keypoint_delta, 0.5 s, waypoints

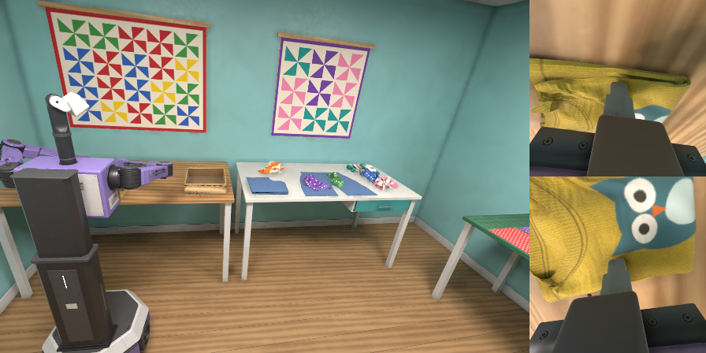R -909 852 1568, -24 96 17, -11 -20 97, 0. L -1030 852 1551, 17 96 24, -20 -21 96, 0. Base. Camera 881, 4 39 92, 100 -9 0

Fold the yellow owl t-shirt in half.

R499504501 L500504501 B500500500
